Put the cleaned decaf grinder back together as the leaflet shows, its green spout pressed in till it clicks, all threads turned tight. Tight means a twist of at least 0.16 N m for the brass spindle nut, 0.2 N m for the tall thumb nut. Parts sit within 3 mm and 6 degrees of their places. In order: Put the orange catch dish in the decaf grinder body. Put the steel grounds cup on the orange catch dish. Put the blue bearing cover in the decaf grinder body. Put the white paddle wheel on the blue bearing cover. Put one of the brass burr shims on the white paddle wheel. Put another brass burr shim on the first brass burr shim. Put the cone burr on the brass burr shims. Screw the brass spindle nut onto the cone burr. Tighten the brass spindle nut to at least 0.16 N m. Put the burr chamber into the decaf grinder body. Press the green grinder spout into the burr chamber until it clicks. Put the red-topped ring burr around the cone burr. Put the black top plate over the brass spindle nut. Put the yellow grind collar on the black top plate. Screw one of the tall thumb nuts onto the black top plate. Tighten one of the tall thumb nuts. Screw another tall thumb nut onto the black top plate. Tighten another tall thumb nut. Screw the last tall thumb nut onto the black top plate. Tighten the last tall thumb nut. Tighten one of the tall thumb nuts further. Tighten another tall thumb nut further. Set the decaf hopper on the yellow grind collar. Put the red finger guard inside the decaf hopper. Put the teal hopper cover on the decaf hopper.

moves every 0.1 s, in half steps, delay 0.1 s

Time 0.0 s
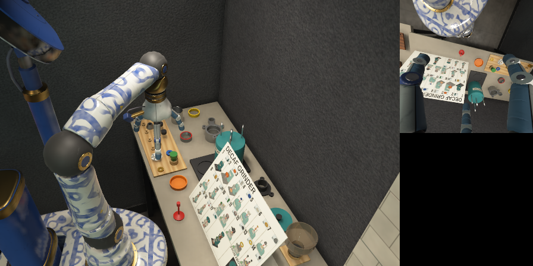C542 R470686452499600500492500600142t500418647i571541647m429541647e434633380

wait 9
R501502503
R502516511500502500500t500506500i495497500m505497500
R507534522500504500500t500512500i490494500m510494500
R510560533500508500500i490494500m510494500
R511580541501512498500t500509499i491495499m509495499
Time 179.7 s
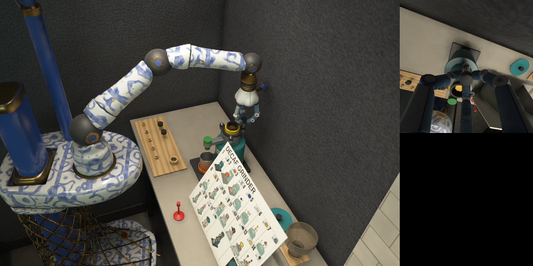C542 R547725524500600500519500402022t500480645i516510646m484509647e467659515

R502500501502432501500t500498500i502500499
R500500500502404501500t500496500i503500499m499501499
R500500500499390502500t500498500
R500498500499386502500t500500499m500501499
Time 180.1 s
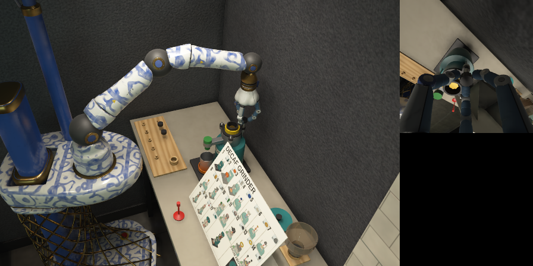C542 R547725524500600500562500421028t500478645i518511646m481510647e467658513

R500498500499386502500t500501500m500501499
R500500500501388503500
R500500500501388503500e505498489
R501500498499386502500
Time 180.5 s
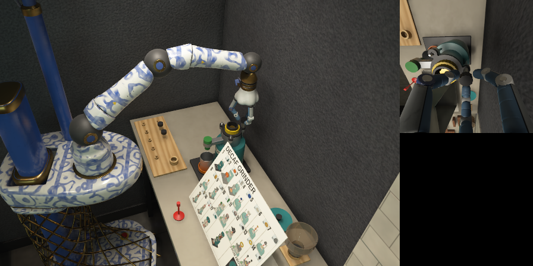C542 R547725524500600500600500492030t500477645i520511646m480511646e468657510

R500500500499386502500t500499500i501501500m498501500
R498500499499386502500t500498501
R501500498499388502500i502501501m497502501
R500500500501388503500t500498501
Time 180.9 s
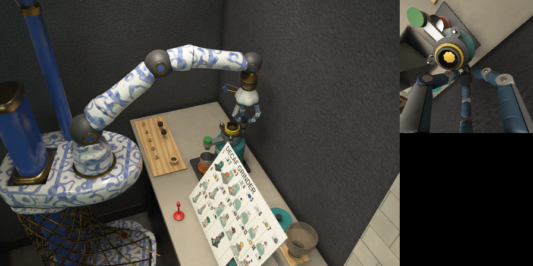C542 R547725524500600500573500568031t500477645i521512646m479512646e468656507

R500498500501386503500
R498498499500386500500
R500500500500388500500t500499500
R500500500499388502500
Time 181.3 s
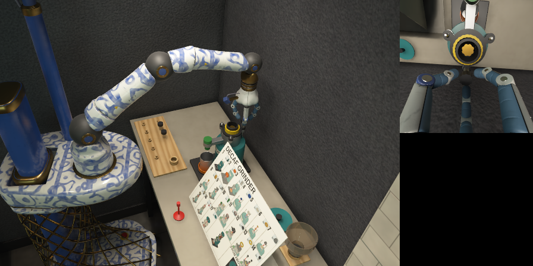C542 R547725524500600500499500600035t500475646i522512647m477513647e469655503

R500500500499386502500e504500491
R500500500499386502500
R500500500500386500500
R501500498500386500500
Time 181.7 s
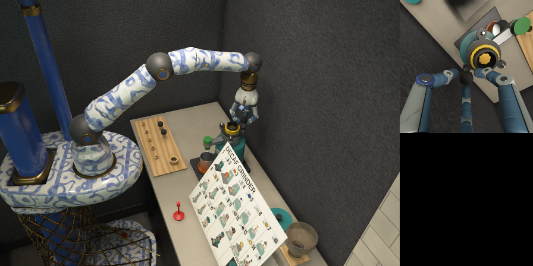C542 R547725524500600500426500567036t500474646i522512647m477513647e470655500

R498500499499388502500
R497500501499396502500
R500500500500432500500
hold
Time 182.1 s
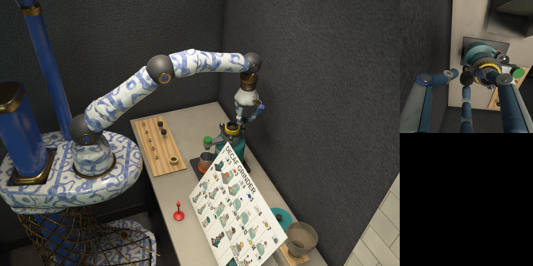C542 R547725524500600500400500493036t500474646i522512647m477513647e471654496

R500498500500496500500
hold
hold
Rt500502500i497499500m503498500
Rt500504500i495498500m505497500
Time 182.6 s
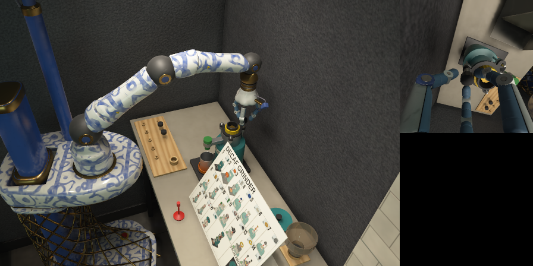C542 R547725524500600500402500481036t500474646i522512647m477513647e471654496

Rt500504500
Rt500504501i495497500m505497500
Rt500504501i499499500m505497500
Rt500505500m505497499
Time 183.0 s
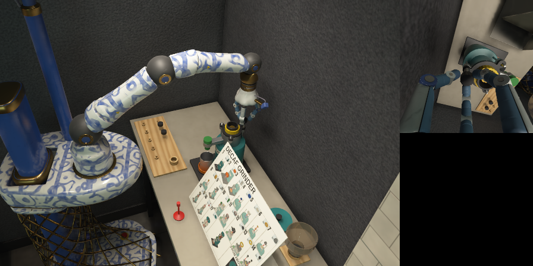C542 R547725524500600500402500481026t500479647i518511647m482510647e471654496

Rt500506499i500500499m501500499
Rt500505498i492496497m506496497
Rt500512494i482490491m516490491
R498500499t500519489i473484483m526485483
R498500499500508500500i475485484m525486484
R500498500500544500500t500515493i480489489m520489489
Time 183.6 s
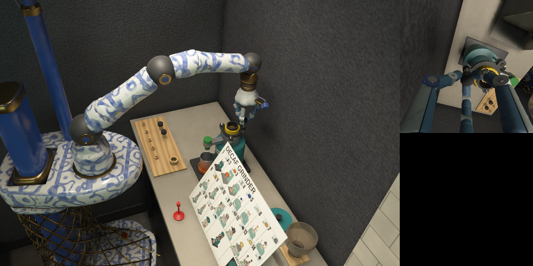C542 R547725524500600500402500481021t500482646i517510647m485509646e471654496

R500498500501584498500
R498498499501604498500t500515493i478488488m521489488
R498498499501608498500t500518491i476487486m523487486
R500500500500608500500t500520489i473486483m525486483
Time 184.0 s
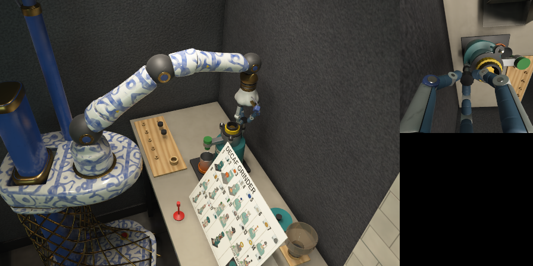C542 R547725524501600500405501531021t500482647i517509646m485508646e471654498

R500498500500608500500t500521488i472486482m526486482e495506523
R499498502501608498500
R499498502501608498500
R499498502501608498500
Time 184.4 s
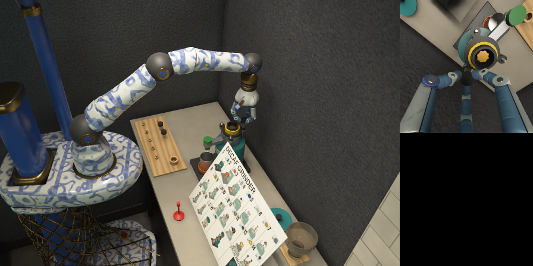C542 R547725524500600500455500589020t500482646i517510646m485508646e470655502

R499498502500608500500
R499498502500608500500
R499498502501608498500
R498498503499608497500
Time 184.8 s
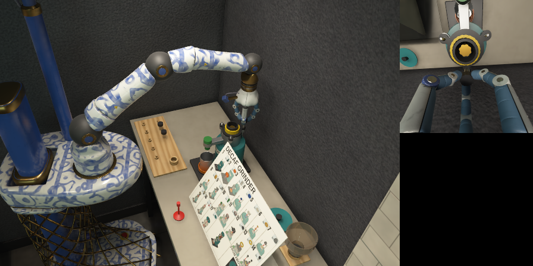C542 R547725524499600500532500595020t500482646i517509646m485508646e469656504

R499498504499608497500
R499498504501608498500
R501500503501608498500e496508521
R501500503501608498500i474486483m528488482
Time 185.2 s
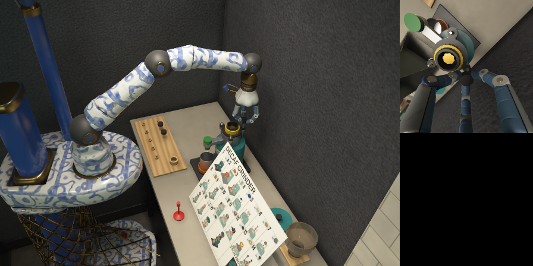C542 R547725524500600500590500544020t500482646i516510646m484508646e468656507

R501498503501608498500
R502498504501608498500
R502500504499608497500
R502500504499608497500
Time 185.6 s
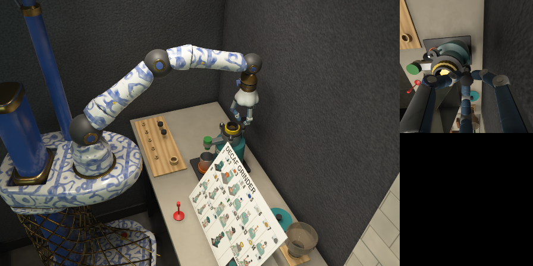C542 R547725524499600500594501467020t500482646i516510646m484508646e468657511

R502500504501608498500
R503500502501608498500
R503500502499602497500
R503498502499564497500
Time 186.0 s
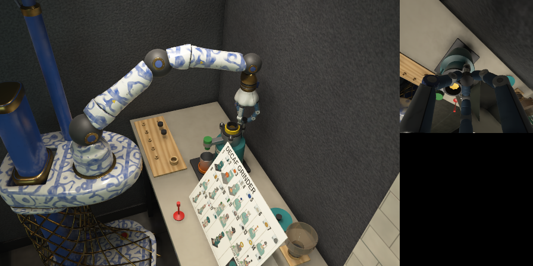C542 R547726524499600500543501410020t500483646i516510646m484508647e467659514

R502498501501524498500i475484483
hold
R502498501500500500500
hold
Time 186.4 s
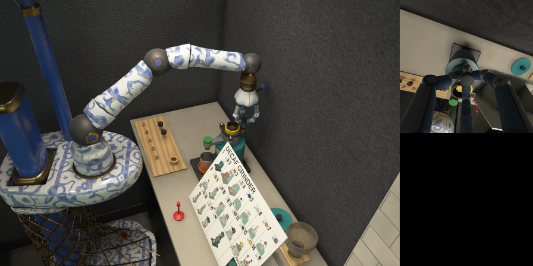C542 R547726524500600500515500401020t500483646i516510646m484509647e466659515

hold
R500500500500500500500
hold
Rt500520490m529487481
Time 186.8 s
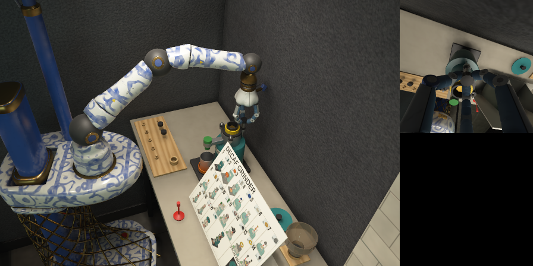C542 R547726524499600500514500401020t500483646i517510646m485509646e467659515

hold
Rt500517492i477486487m525489485
R502500501500494500500t500507497i490494496m511495495
R503500502500488500500t500499500i500499500m500500501
R504500501500478500500i501500500m499500500
R503500499500466500500t500498499i502500499m500501499
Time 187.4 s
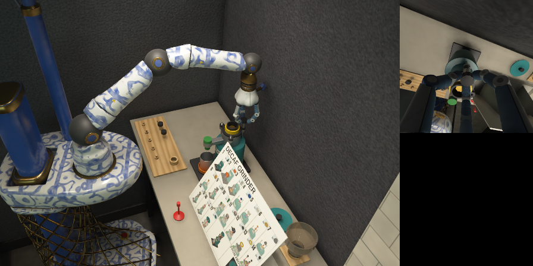C542 R547725524500600500520500402023t500482646i517512647m482509648e467659515

R500500500500436500500t500498500i502500500m500501499
R500500500500406500500t500496500i504502500m498503499
R500500500499390502500t500495500i504502500m497505499
R501500498499388502500t500495500m497505499
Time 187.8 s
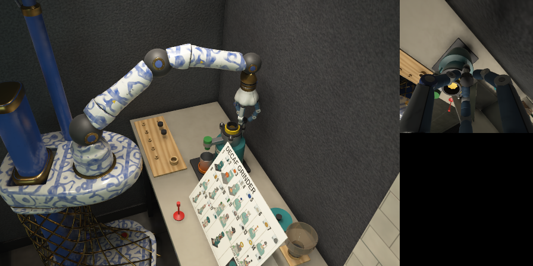C542 R547725524500600500567500426029t500478646i520512647m479511647e467658513

R500500500501388503500m498502500
R498500499501386503500t500498501
R500500500499386502500
R500500500499386502500e502498489
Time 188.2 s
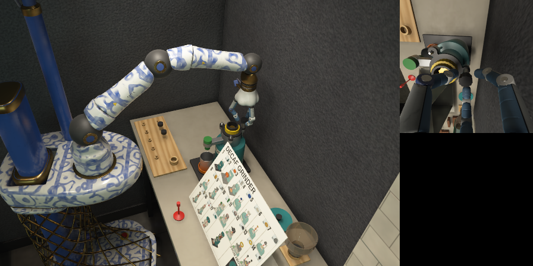C542 R547725524500600500599500489036t500475646i522513646m477514647e468657509

R500500500499386502500
R498500499499386502500
R498500499499388502500
R501498498501388503500
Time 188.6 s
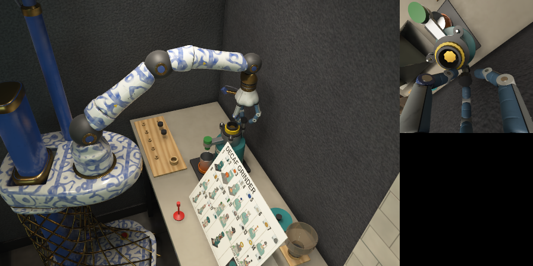C542 R547726524500600500568500573036t500474647i522513646m477514647e468656506

R500498500501386503500
R500500500499386502500
R500500500500386500500
R500500500500386500500
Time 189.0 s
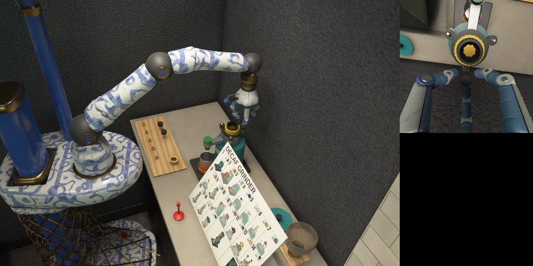C542 R547725524500600499492501600036t500474647i522513646m477513647e470655502

R498500499499388502500e502498489
R498500499499388502500
R499500502499386502500
R500500500500386500500
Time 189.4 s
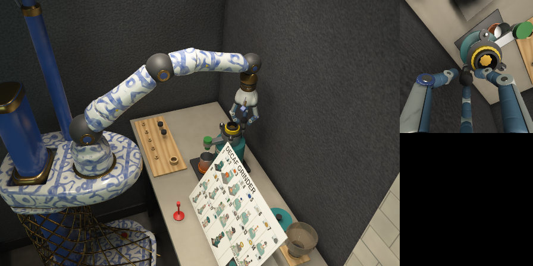C542 R547726524500600500428500569036t500474647i522513646m477513647e470655499

R500500500500386500500
R500498500499390502500
R500500500499424502500
R500500500500468500500
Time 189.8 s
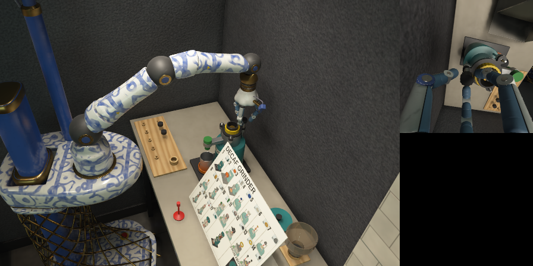C542 R547725524500600500401500487036t500474647i522513646m477513647e471655496

hold
hold
Rt500502500i499499500m501499500
R499500497t500506500i496497500m504497500
hold
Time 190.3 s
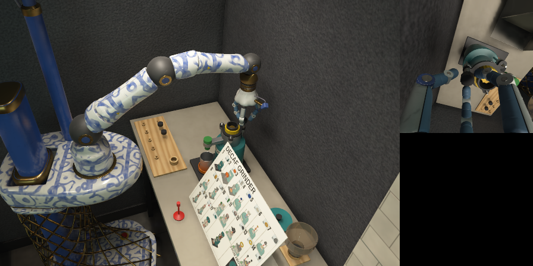C542 R547725524501600500402501480036t500474647i522513646m477513647e471655495

Rt500506500i496497500m504497500
Rt500506500i496498500m505498500
Rt500503500i496498500m505498500
Rt500500499i500500499m505498500
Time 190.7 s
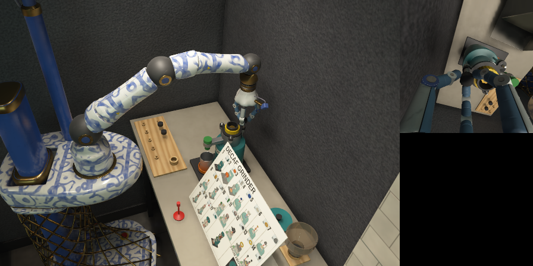C542 R547725524501600500402501480025t500481647i518511647m482510647e471654495

Rt500505498i495497498m504498498
Rt500514494i485491492m513492492
Rt500519491i479488488m518489488
R500500500500502500500t500517492i480488489
R498498499500536500500t500517492m518489489
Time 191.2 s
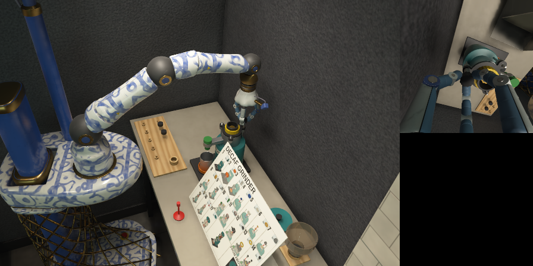C542 R547726524501600500402501480021t500482647i517510646m484509646e471654495

R498498499500578500500i480488488
R500498500500602500500t500518491i479487487m520488488
R500498500501608498500t500520489i476486485m522487486
R500498500501608498500t500522488i474485483m525486484e493498522
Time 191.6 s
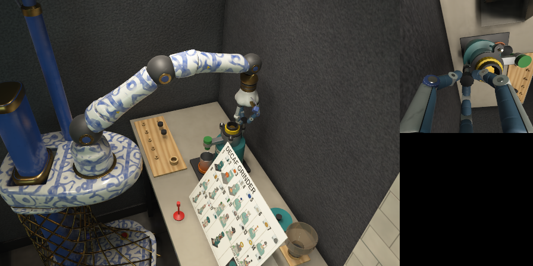C542 R547726524500600499407500536021t500482647i517510646m484509646e471655497

R497498501501608498500
R499498502501608498500
R499498502501608498500m524486484
R499498502500608500500
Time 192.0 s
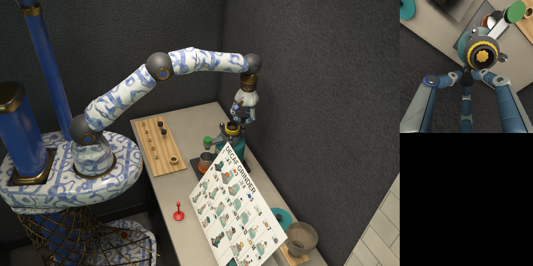C542 R547726524500600500460500592020t500483647i517510646m485509646e470654501

R499496502500608500500
R499496502501608498500
R498496503501608498500
R499496504501608498500
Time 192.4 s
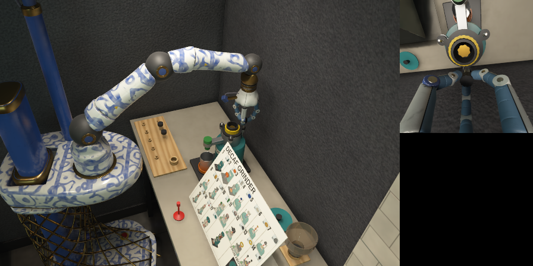C542 R547726524499600500537501593020t500482647i517510646m484509646e469655504

R499496504499608497500
R501496503499608497500
R501496503501608498500e494506520
R501496503502608497500
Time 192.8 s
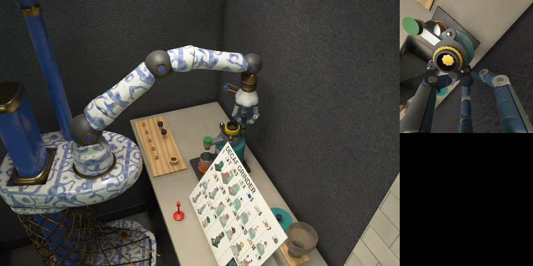C542 R547726524499600500592501539020t500482647i516510646m484508646e469656507

R502496504499608497500
R502496504499608497500
R502496504499608497500i476484483m525486483
R502496504501608496500
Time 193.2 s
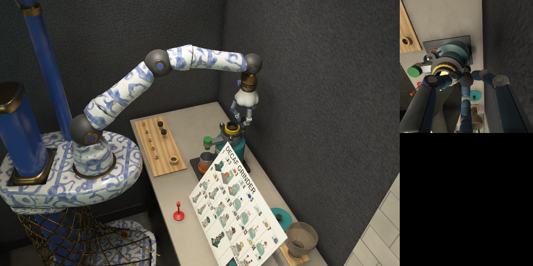C542 R547726524499600500592501462020t500483647i516510646m484508646e468657510

R502496504501608498500
R502496504501608498500
R502496504499604497500
R501496503499572497500
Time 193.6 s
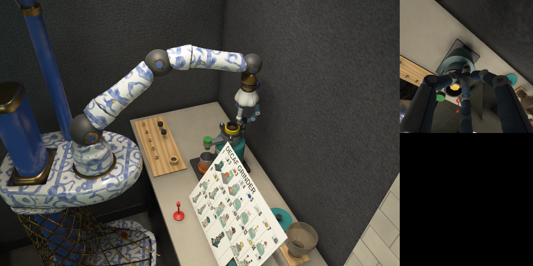C542 R547726524499600500538501408020t500483646i516510646m484509646e467658513

R502494501501530498500
R502494501501506498500
hold
R500500500500500500500
